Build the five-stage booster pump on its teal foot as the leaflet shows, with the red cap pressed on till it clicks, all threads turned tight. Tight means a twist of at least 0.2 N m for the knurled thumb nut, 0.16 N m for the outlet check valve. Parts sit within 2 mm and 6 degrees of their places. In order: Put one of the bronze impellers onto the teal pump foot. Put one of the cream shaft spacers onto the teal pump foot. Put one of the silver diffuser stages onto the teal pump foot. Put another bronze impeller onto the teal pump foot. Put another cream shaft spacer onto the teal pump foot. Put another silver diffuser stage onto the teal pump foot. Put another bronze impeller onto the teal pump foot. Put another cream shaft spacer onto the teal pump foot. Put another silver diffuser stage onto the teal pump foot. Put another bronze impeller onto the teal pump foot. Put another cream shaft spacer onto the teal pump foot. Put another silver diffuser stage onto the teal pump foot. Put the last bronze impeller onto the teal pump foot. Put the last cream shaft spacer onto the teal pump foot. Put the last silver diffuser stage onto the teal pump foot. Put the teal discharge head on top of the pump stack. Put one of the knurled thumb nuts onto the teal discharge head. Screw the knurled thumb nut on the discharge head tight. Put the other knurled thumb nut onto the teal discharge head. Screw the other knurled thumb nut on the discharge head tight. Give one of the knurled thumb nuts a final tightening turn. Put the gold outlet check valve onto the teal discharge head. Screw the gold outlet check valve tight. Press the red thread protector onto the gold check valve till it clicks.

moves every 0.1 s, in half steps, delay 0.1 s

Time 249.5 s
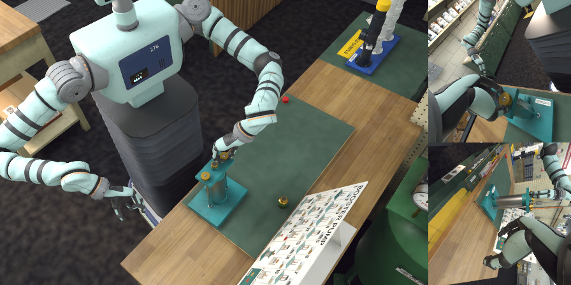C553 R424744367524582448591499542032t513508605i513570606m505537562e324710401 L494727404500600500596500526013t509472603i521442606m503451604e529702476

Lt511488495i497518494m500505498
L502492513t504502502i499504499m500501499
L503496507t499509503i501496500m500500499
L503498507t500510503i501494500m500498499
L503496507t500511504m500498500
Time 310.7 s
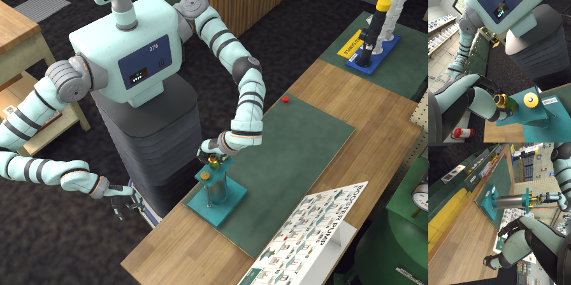C553 R424744368525582448591499542032t513508605i513570606m505537562e324710401 L485719396500600500597500475025t513481605i518442606m503444605e511691458

L501498505499404502500t501505500i500495500m500494500
L501496505499402502500m500494500
L501496503500402500500t500503499m500496500e539532551
L501498503498402499500
L500498504497402501500t499500500
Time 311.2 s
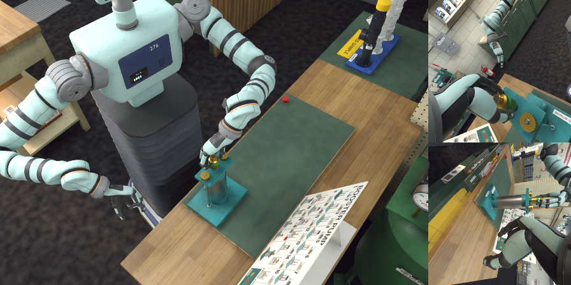C553 R424744368525582448591499542032t513508605i513570606m505537562e324710401 L485719397501600501582499557035t513485605i518437606m503437605e524702471

L500498504499402502500e520494521
L500496504499404502500
L500496504500404500500
L498498503500402500500e490460473
L499496502500402500500
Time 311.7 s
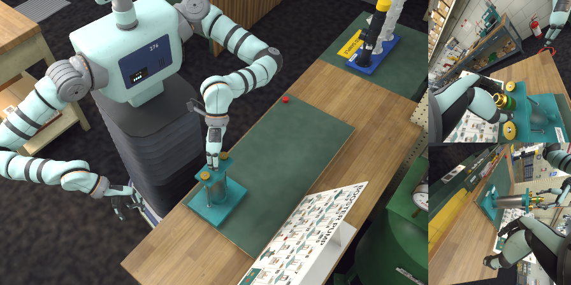C553 R424744368524582448591499542032t513508605i513570606m505537562e324710401 L485720397500600501495499600035t513485605i518436606m503437605e530698476

L499496502500402500500
L498496503501402498500
L498496503501402498500
L501494503499408497500
L501494503499442497500
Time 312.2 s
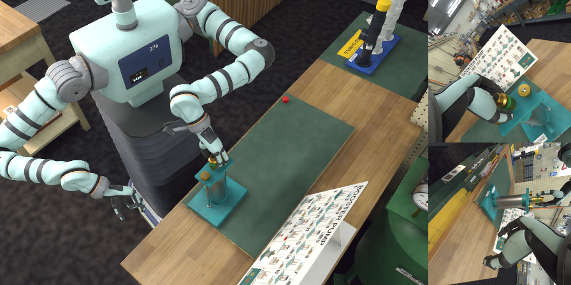C553 R424744368524582448591500542032t513508605i513570606m505537562e324710401 L485720397499600501423499564035t513485605i518436606m503437605e521680464

hold
hold
hold
hold
hold
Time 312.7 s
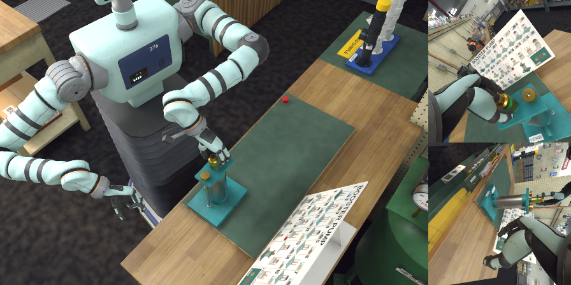C553 R424744368524582448591500542032t513508605i513570606m505537562e324710401 L485719397501600500409500542035t513485605i518436606m503437605e516672460

hold
Lt500494500i500508499m500505500
hold
Lt500494500m500505500
Lt500495500i499500500m500505500
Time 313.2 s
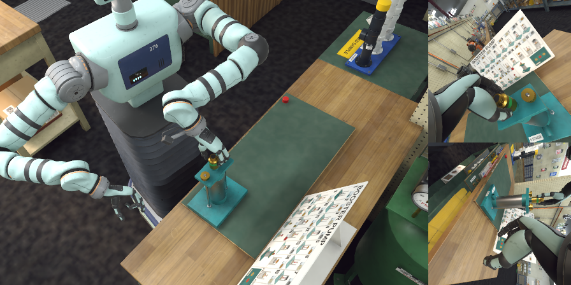C553 R424744368524582448591499542032t513508605i513570606m505537562e324710401 L485719397501600500409500542026t513480605i518441606m504441605e516672460

Lt500499500m500505500
Lm500503500
Lt501487496i500510497m500504498
Lt502476492i500517495m500507497
Lt502475491i500517495m500508497
L500496504500498500500i499517495m500508497
hold
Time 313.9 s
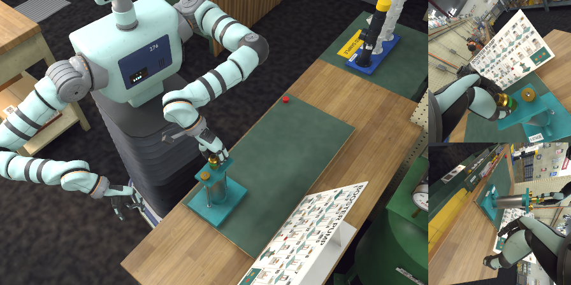C553 R424744368524582448591499542032t513508605i513570606m505537562e324710401 L485720397501600500409500542021t513477604i518442605m503445605e516672460

hold
hold
hold
L501496503499510502500t503475491i499518494m501508497e506522501
L501496503499528502500t503475490i499519494
L500496504500552500500t503474490
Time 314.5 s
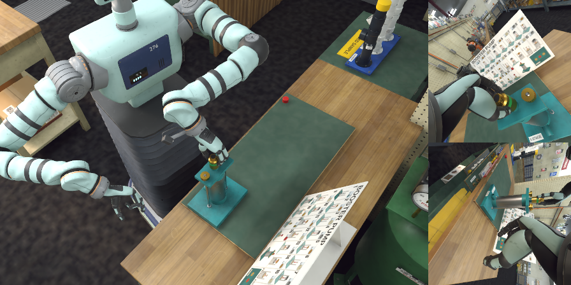C553 R424744368525582448591499542032t513508605i513570606m505537562e324710401 L485720397500600501410500544021t512477604i518442605m503445605e516674461

L500498504500574500500t503473489m501509496
L501498503499586502500t503472488i499521493
L501496503499588502500t504469486i499523491m501511495
L498496503500588500500t504468485i498523491
L498496503500590500500t505468485
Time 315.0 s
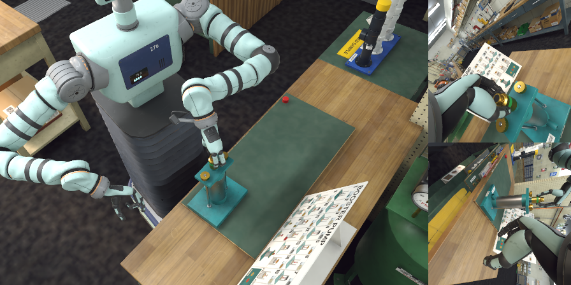C553 R424744368524582448591499542032t513508605i513570606m505537562e324710401 L485720397500600501458499591020t512476604i520443605m503445605e526692470

L498496503499590502500e509548528
L500496504499590502500
L500496504500590500500
L498496503500590500500e486514489
L498496503500590500500
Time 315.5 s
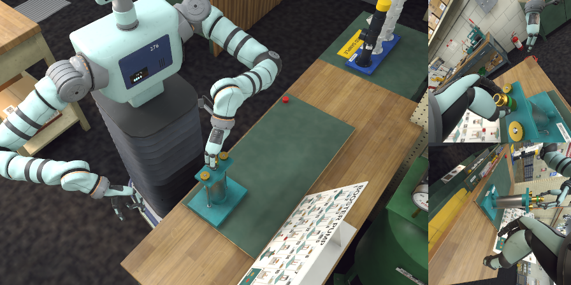C553 R424744368524582448591499542032t513508605i513570606m505537562e324710401 L485720396500600501540499592020t512476604i517442605m503445605e529703476

L498496503500590500500
L498496503498590499500
L498496503498590499500
L498494503500590500500
L498494503500588500500
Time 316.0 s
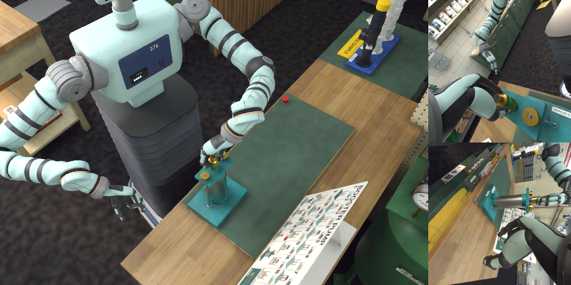C553 R424744368524582448591500542032t513508605i513570606m505537562e324710401 L485720396500600500595500530020t512477604i517442605m503445605e522700468

L498494503499578497500
L497494505499562497500
L499494506499540497500
L500494507499518497500
Lt498467485m501508496
